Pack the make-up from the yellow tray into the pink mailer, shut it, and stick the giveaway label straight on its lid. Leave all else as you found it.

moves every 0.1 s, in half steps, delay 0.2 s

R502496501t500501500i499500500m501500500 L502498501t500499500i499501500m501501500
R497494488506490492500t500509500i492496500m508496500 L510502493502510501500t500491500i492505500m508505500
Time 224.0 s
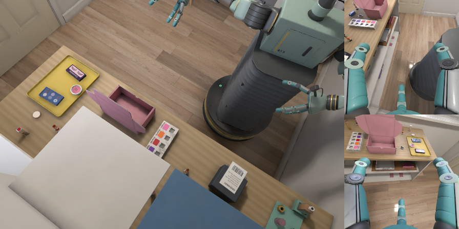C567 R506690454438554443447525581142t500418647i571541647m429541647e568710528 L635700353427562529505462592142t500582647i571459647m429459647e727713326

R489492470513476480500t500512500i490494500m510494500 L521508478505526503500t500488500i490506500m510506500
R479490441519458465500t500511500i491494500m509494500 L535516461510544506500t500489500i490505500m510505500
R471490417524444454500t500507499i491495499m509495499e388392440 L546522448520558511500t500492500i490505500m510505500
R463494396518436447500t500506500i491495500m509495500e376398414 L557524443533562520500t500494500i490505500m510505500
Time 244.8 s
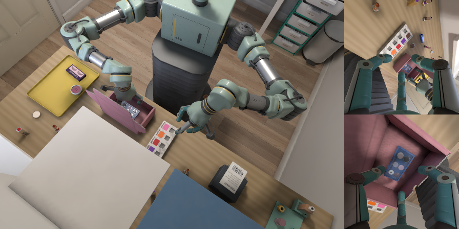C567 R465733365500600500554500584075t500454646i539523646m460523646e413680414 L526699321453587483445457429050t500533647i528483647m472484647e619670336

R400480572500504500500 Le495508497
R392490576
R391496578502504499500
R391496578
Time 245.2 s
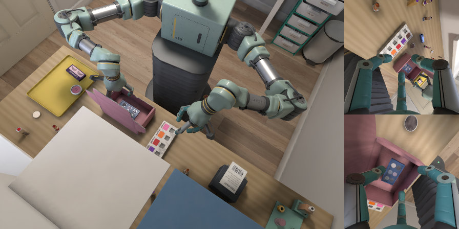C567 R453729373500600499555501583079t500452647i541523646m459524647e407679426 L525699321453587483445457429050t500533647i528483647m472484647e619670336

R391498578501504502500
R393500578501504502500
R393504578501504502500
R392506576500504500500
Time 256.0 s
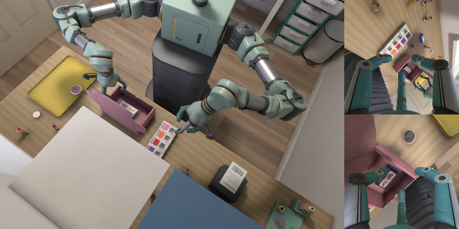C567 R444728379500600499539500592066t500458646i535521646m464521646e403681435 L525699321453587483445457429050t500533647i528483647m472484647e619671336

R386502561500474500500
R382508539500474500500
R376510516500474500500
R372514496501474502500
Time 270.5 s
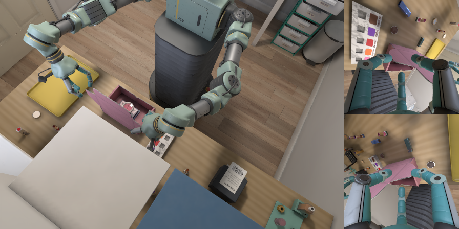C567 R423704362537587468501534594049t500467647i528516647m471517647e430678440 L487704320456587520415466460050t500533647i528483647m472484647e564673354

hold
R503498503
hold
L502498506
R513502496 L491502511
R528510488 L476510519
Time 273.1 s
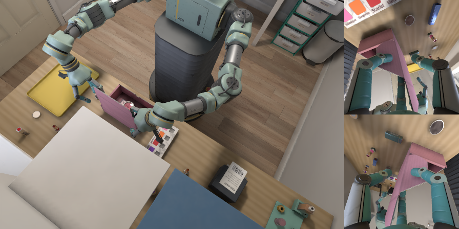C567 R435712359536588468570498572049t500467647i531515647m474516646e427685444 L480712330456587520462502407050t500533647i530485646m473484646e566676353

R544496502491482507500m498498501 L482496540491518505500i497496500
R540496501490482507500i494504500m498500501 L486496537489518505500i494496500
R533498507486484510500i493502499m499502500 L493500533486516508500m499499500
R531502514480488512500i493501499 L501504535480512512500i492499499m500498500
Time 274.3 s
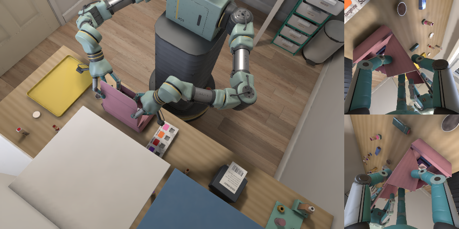C567 R448717367519580442555540573049t500466647i526517646m471516647e420704460 L481717345440579494455460420048t500533647i526483646m472484646e585686350

R518530526463500523500i500499500 L516528527463502525500
R517532524463500523500i501500500 L515532525465500522500i501500500
R514534521465500522500t500502499 L513534523465500522500
R514536519465500522500i501500501 L512536521465500522500t500498500i501500501
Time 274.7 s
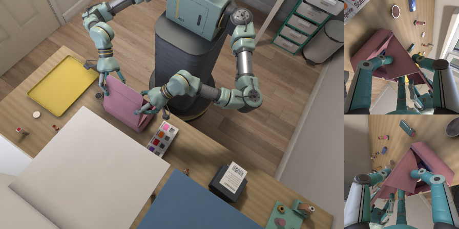C567 R451721370510568427548561563049t500466647i526517646m471516647e420716469 L483721349429568480461439430049t500534647i526483646m472484646e593694351

R511534518467500522500i501500501e530586550 L509534518467500522500i501500501
R511530516470500519500 L509530516470500521500
R507522510477500515500t500503499i501500500 L507520510479500514500t500498499
L504512505
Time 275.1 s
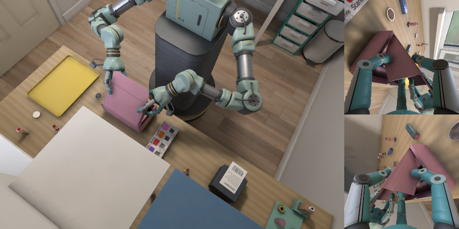C567 R452726373502554416540576550050t500466647i528517647m471516647e424729477 L485726352422554468470423443050t500534647i528484647m472484646e598706353

Ri500499500 L501504502495500504500t500498499
Rt500502500
hold
hold
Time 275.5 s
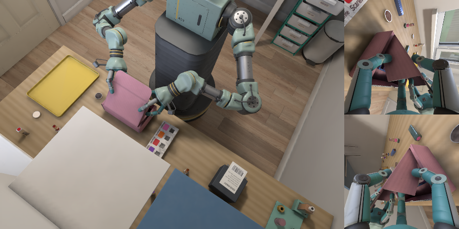C567 R453728374500549413537581546050t500467646i529517647m471516647e425733480 L485728352420549466473419447050t500533646i529483647m472484646e599709355

R497498503504492505500t500495500i505503500m495504500
R493494506507486510500t500489500i510506500m491506500
R491488511511478518500t500488500i511507500 Lt500498500i500500499
R494478516512476520500t500493500i509506499
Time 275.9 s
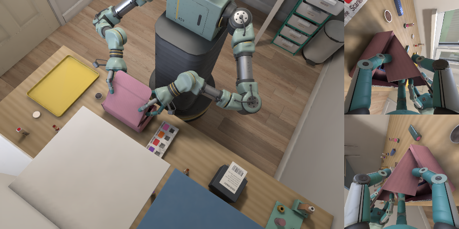C567 R452728374502551414534581548060t500462647i534519647m467519647e424731480 L485728352420549466473419447050t500533646i529483647m472484646e599709355

R502462529509480516500t500498500i503502500
R511446540507488510500t500501500i499499500 Li499500500
R525438545508498506500i497498500
R536438540511508503500
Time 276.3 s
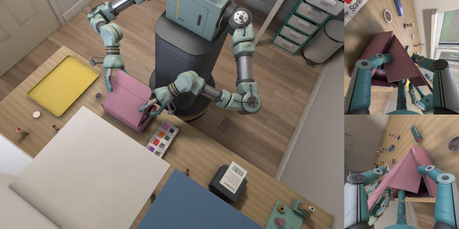C567 R452724377506556417521580556074t500455647i541523647m463522647e419723481 L485728352420549466473419447050t500533647i529483646m472484646e599709355

R550446521519518503500
R559456504526526503500 Li498500500
R566462492533532505500
R568464485533534505500
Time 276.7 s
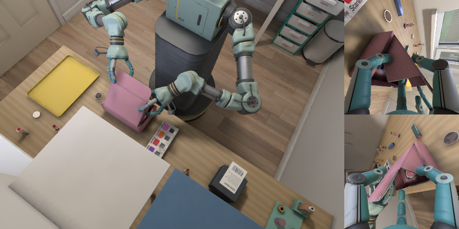C567 R459715382500563422524576561072t500456647i539522646m462522647e417711472 L485728352420549466473419447050t500533647i530483646m472484646e599709355

R568464485535536507500
R566464484533536507500e559352376 Li498500501
R565464486535536507500e571350389
R560466485535536505500t500504500i496498500m504498500
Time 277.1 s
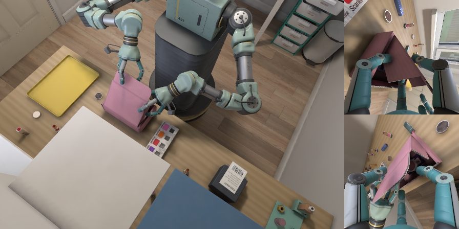C567 R468711380486574435533566568072t500456647i539522646m462522647e420696456 L485728352420549466473419447050t500533647i529483646m472484646e599709355

R549470488535530499500t500511500i490494500m509495500 Li498500500
R535474492536522494500t500504499i495498499m505497499 L501498502
R517480495536512486500t500502500i498499500m502499500
R506484498536504482500t500501500i499500500m501499500
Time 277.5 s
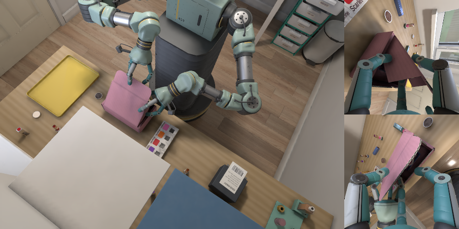C567 R477706377474586456546551573057t500463646i532518646m468519647e433669438 L485728352420549466473419447050t500533647i528484647m472484646e599709355

R499486498535500478500t500506499i494496499m506496499 Lt500497499
R498488501531500479500t500502500i498499500m503498500 Li498500499
R501494504524500483500t500502500i497498500m503498500
R504502507518500489500t500506499i493496498m508496498
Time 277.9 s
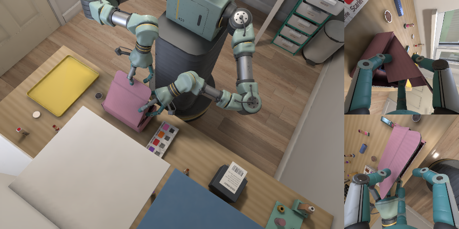C567 R478705377483595475552530580050t500466646i529517646m472516646e436664436 L485728352420549466473419447050t500533647i528484647m472484646e599709355

R505510511t500501500i498499500m502499500
R506512513t500499501i501501501m498501501
hold
hold
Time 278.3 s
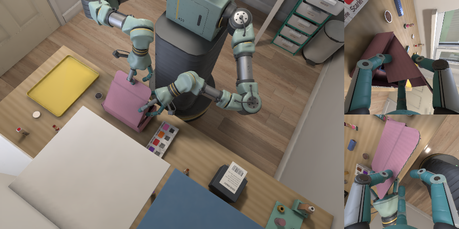C567 R479705378488598482553522582043t500469646i526515645m476514646e437664436 L485728352420549466473419447050t500533647i528483647m472484646e599709355

R501500504499500498500 Li499500500
hold
hold
hold
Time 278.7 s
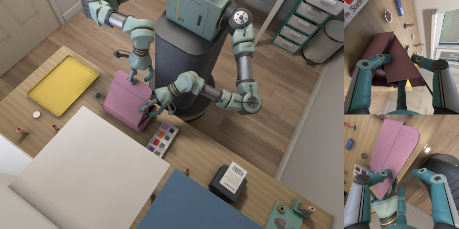C567 R479706379488598482553521582049t500466647i528517647m472516647e436664436 L485728352420549466473419447049t500532646i529483647m472484646e599710355

Lt500499500i498501499
hold
R497498503t500501500
hold
hold
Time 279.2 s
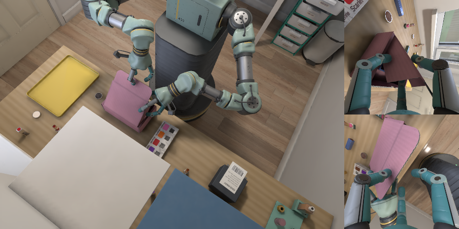C567 R479706379489598482553521582049t500466647i528517647m472516647e436665436 L485728352420549466473419447050t500532646i529483646m472484646e599710355

R499498502 Li498502500
hold
Lt500499500
Lt500499500
L501496502497504497500t500509500i506497500m492495500
L504494499493510491500t500514500i510494500m490494501
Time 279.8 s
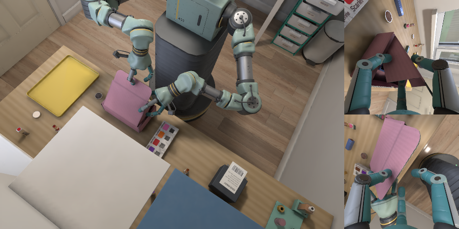C567 R479706379489598482553521582049t500467647i528517647m472516647e436665436 L485728352420549466473419447049t500532647i529483647m472484646e599710355

L510490497490518486500i510494500
L516484498488522480500t500504500i506496500m496498500
L527472501489522482500i501499500
L540458508492516486500
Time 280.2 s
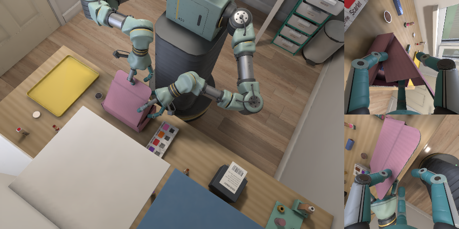C567 R479707379489598482553521582049t500467647i528517647m472516647e436665436 L486727352421553469464419453073t500545647i539478647m463478647e601705354

L559452504t500492500i492504500m507504500
L580454488t500497499i496502499m504502499
L590462466501502498500t500488497i485509496m515509496
L589470446503502497500t500495500i496503500m504502500
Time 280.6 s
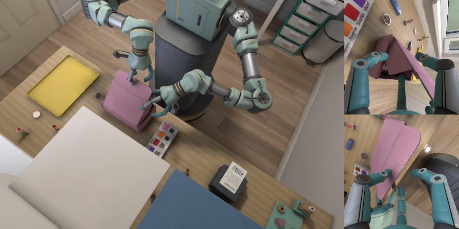C567 R479706379489598482553521582049t500467647i528517647m472516647e436665436 L495721352422557473456420459063t500540647i534480647m466481647e609696353

Rt500500499 L551476436510502491500i497502501m502501501
L496478433517502485500t500499501i498501501m502501501
L437478437525502478500t500488496i484509494m516509494
L394476440532504474500t500496499i496502499m504502499
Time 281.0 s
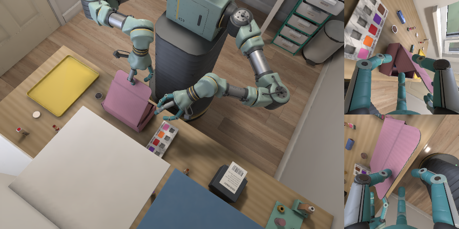C567 R479706379488598482553521582049t500467646i528517647m472516647e436665436 L505717342424560476453423456050t500534646i528484646m472484646e619690355

Rt500501500 L377480453534504472500t500502502i505497502m495497502
L373492469534504472500t500506502
L378510493534504472500
Rt500500501 L381530513532502474500t500501500
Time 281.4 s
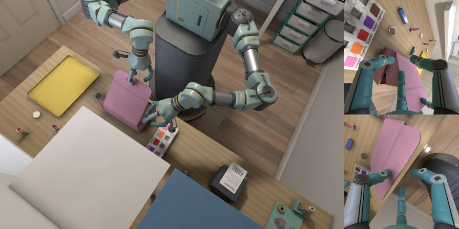C567 R479707379489598482553521582049t500467646i528517647m472516647e436665436 L487715333434574490442440445046t500532646i527485646m474485646e595682350

L383544528530502475500
L386556536528502475500
Rt500501500 L394558538527502478500
L406556537524502481500
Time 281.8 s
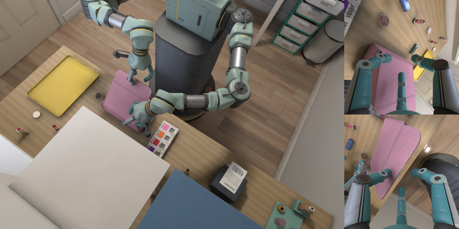C567 R479706379489598482553521582049t500467647i528517647m472516647e436665436 L469722337445584505433460437050t500533646i529484647m472484647e569681353

L428552533517500487500
L452546528
R504502507502500499500 L473540522503500497500
R508512514504500499500 L486532516
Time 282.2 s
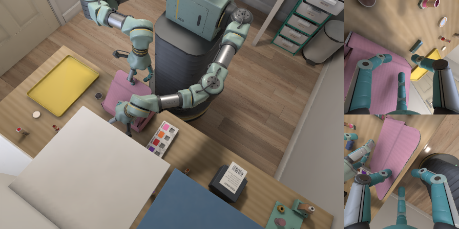C567 R479707379489598482553521582049t500467647i528517647m472516647e436665436 L456731342453587515429474434050t500533646i529484647m472484647e549684360

R515528525507500496500e495530497 L493522512498502501500
R521546538510500493500 L497516511
R526562547512500492500 L499510511496504501500
R526576549514500492500 L501506510496506501500
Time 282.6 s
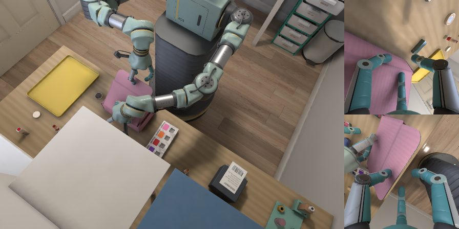C567 R481710382490598485553518583049t500467647i528517647m472516647e435667436 L453736344454587516429474435050t500533646i529484647m472484647e547687361

R524586543514500492500 L503504510494510502500
R520592536514500492500 L502504508494510502500m500497500
R516592529512500492500 L502504508494512502500
R512588521509500493500 L502504506494510502500m499496501
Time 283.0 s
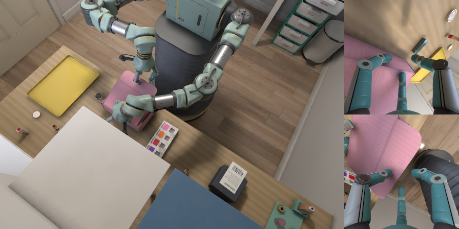C567 R485723389495600492554509584049t500467647i528517647m472516647e434676436 L453736345453587516426472438049t500533646i529484647m472486646e547688361

R509578516503500497500t500501499e501582502 L504504505494508502500m499495501
R507568509496500501500e501576504 Lm499494501
R501558502490500507500e503562503
R498550494484500511500 Lm499493502
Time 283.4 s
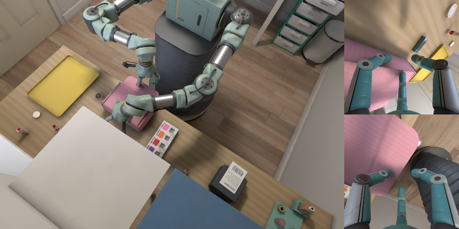C567 R486736392497600495554506584049t500467646i528517647m472516647e433687437 L453737346453587516424469443049t500533646i529484647m472487646e547688361

R493546490482500511500 Lm499492502
R489538482479500514500t500499501
R488530480479500512500 Lm499492502
R488522480480500512500t500496503 Lm499491501
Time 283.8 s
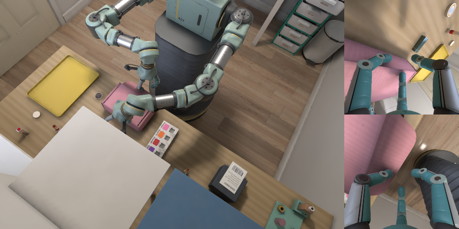C567 R485743390492599487553515583047t500470645i528517647m472516647e433692437 L453737346453587515424469443049t500533646i529484647m471486646e547688361

R492514488490500507500t500492504
R497504497500500500500t500490504 Lm499491501
R505490511511500495500t500486505
R513474523520500488500t500485505 L502504501499500498500
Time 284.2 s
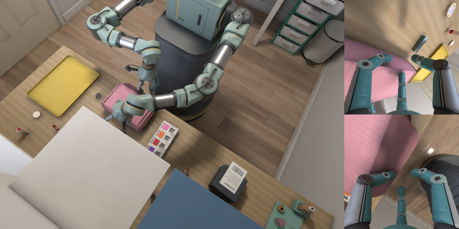C567 R484745388486596477552527581043t500476644i528517647m472516647e434696438 L453736346453587515424469443050t500533646i529484647m471484646e547688361

R520456534521500488500t500485504 L502504499501496498500
R523442539518500489500t500487503 L501502496505488496500
R526434541e500442494 L500500492509480495500
R523438539505500496500 L501498489511476495500m501494501e483490507
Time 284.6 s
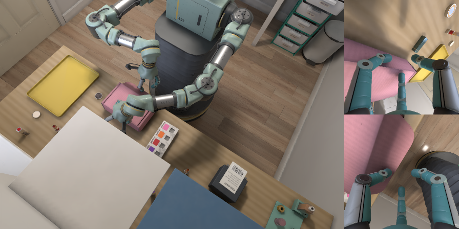C567 R487740393492599487553515583052t500462648i528517647m472516647e433690437 L453736345453587516425470441051t500533646i529484647m470482646e547688361

R519452530t500505498 L500498492511478495500
R511470518t500508498 L500498494m502499501
Rt500507498 Lm504500500
Rt500504499 Lm504501500
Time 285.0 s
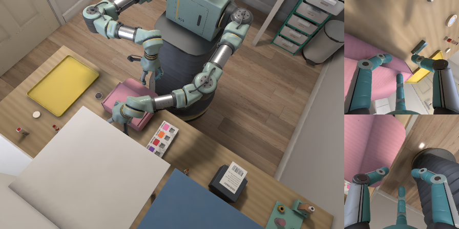C567 R490732398493599489553513584052t500463648i528517647m472516647e433682437 L453736344454587516432476431054t500533646i529484647m470476647e545686362

Lm504502500
Lm505503499
Lm504504499
Lm504504499
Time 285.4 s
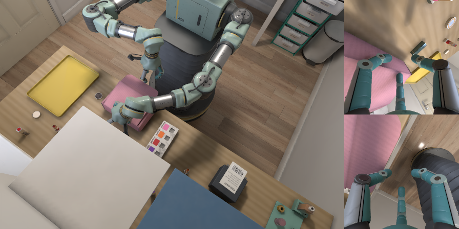C567 R490732398493599489553513584049t500467647i528517647m472516647e433682437 L453736344454587516432477430052t500533646i529484647m471478648e545686362

R502496501 Lm502504499
R502496499 Lm501504499
Lm498503500
Lm498501500
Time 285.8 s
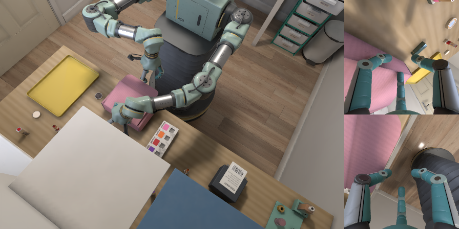C567 R490732398493599489553513584049t500467647i528517647m472516647e433681437 L453737343454587516432477430049t500533646i529484647m474483646e545687362

R502496501
Lm499499500
hold
R502500501
R503506503499502502500 L503500503500498500500m499500500
R504516505495502504500 L502502506
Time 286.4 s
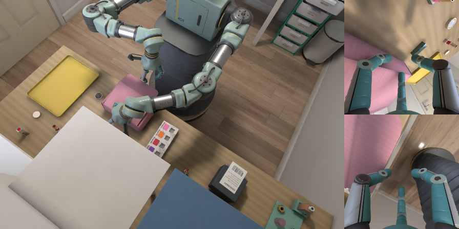C567 R490732398493599489553513584049t500467647i528517647m472516647e433681437 L453737343454587516432477430050t500533646i529484647m472484646e545686362

R504524507491502507500 L500506506502498499500
R504528505490502507500 L500506506
R499522498490502507500 L500504506
R495514489491502505500
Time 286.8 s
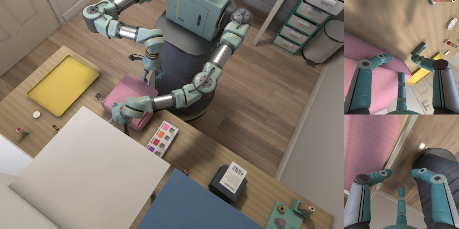C567 R491735398491599487554516583049t500467647i528517647m472516647e434683436 L453737344454587516433477429050t500533646i529484647m471484646e545687362

R488504479493502504500
R481500470493500504500 L501500504
R476498465493500504500t500497501 Lm500498500
R473498462491500507500t500495501 Li499497500m500497501
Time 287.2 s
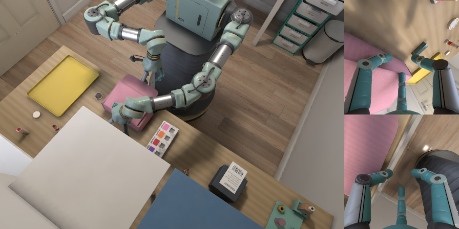C567 R490737396488598482554521581047t500470646i528517647m472516647e434685436 L453738344454587516433478429049t500533646i529485647m471485646e545687362

R472498460491500507500t500494501
R472498458491500507500t500493501e501526502 Li498496499
R474500459491500505500t500492501 Lm500496501
R475500461493500504500
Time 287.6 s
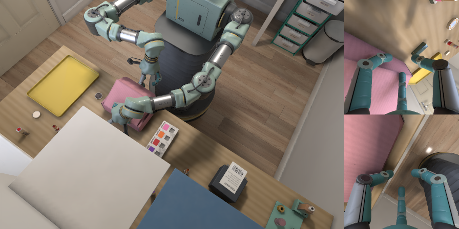C567 R486737390485596478553527580047t500470646i528517647m472516647e434687436 L452738344454587516433478429049t500533646i529485647m472485646e545687362

R479500469493500504500t500494501 Li499496500m500495501
R485498477t500491501i504502500m496503500 Li499496501
R497492497500502500500t500488501i507503500m493504500 Li499496501
R511482518505500496500t500489500i506503500 Li499496501m499494501
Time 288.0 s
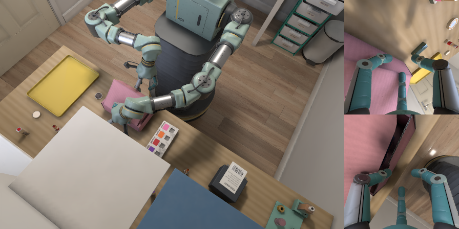C567 R482737385483595474552531579050t500465646i528517647m472516647e434690437 L452738344454587516433478429049t500533646i528484646m472485646e545687362

R528466542512500492500t500492500
R539448558518500489500
R539424558521500486500t500498500
R532408547523500485500t500501500e502414501
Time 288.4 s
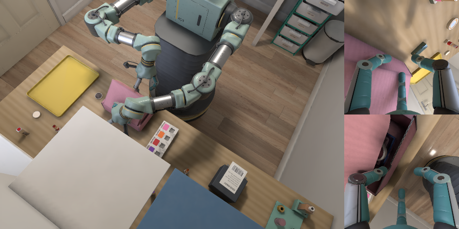C567 R484735387484596477553528580067t500455647i534520647m466520647e433685436 L452738344454587516433478429050t500533646i528482647m471484647e545687362

R519402530521500486500t500502500e502420506 Li500500499
R511408516518500489500t500504500e505430505 Li500502499m500496500
R504434507t500505500e505456503 Li501502500
Li501502500
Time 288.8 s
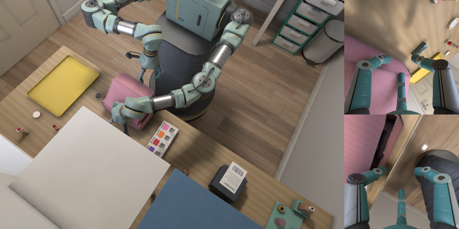C567 R489722394492599488555515582067t500455647i535520647m465520647e434671437 L452738344454587516433478429051t500533646i527481647m471483647e545687362

hold
hold
Lm501497500
hold
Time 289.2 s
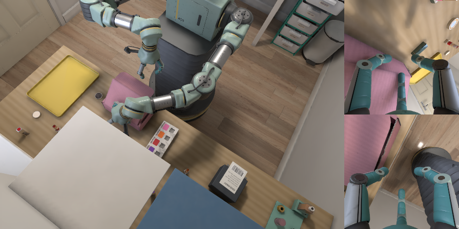C567 R489716395494599491555511583064t500459647i535520647m465520647e434668437 L452738344454587516433478429051t500533646i529483646m471483646e545687362

R493488491
R482472474 L505500505500498500500
R465462448503498497500
R449462423507498496500 L508500506m501498501
R442476410510498493500
R441492408
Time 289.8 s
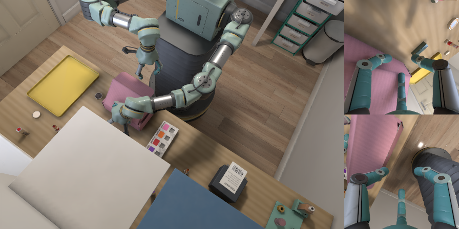C567 R485712390494600492555510583064t500459647i535520647m465520647e435666437 L453738344453587516434478428050t500533646i529483646m471483646e546687362

R453510428498500501500
R471524456484500511500
R486532481474500518500e493552498 L503498503498500499500
R497534497467500522500 L504498505
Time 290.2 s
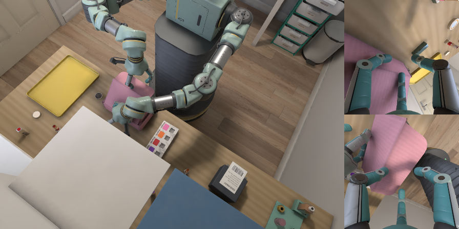C567 R476711376497600495555505584064t500459647i535520647m465520647e437669434 L453738344453587516434478428050t500533646i529483646m471483647e546687361

R500534500467500522500
R499532498470500519500
R499534496477500515500
R496536493486500508500m501498500
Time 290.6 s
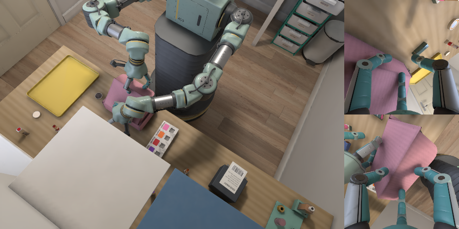C567 R475716374487597481553523582065t500459647i535520647m465521647e435675435 L453738344454587516434478428050t500533646i529484646m471484647e546687361

R495540491 Lm502496499
R493540490500500500500
R493538490m500497500
R496534493i499498500m500497499
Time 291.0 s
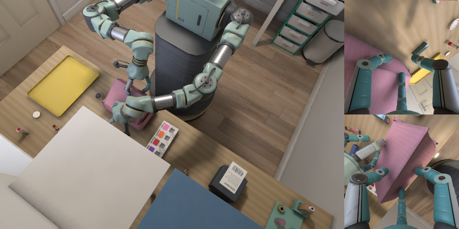C567 R474722373481594471551534579065t500459647i535521647m465521647e434683435 L453738345454587516434478428050t500533646i529484646m471484647e546687361

R499530496m501496499 Li499498500
R503528503498500501500i499497500 Li499498501m501496501
R504524507500500500500
R505518509505500496500
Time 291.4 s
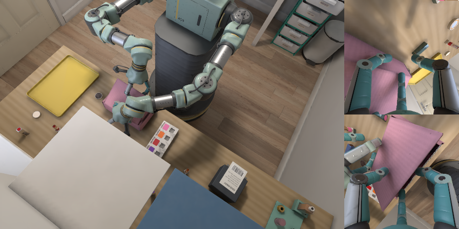C567 R474728372482594473551533579065t500459647i535521647m465521646e435687435 L453738345454587516434478428050t500533646i529484646m472484646e546687361

R505512509516500489500i499497500
R504508507525500485500m500497500e510506491
R504506507531500479500t500502500e513504488
R503508503535500478500m501497500 Li499499499
